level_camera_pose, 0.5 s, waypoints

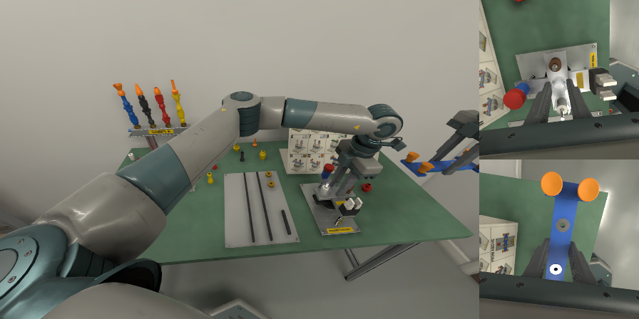R 657 381 386, 0 100 0, 7 0 -100, 37. L 339 464 360, 0 100 0, 8 0 -100, 31. Base. Head 26 42. Camera 579, 0 67 74, 100 0 0
R664595346500600500507500400037 L585616340500600500508500400031 B500500500 E500500

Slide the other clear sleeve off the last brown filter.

R664595347500600500507500400026 L585616340500600500508500400045
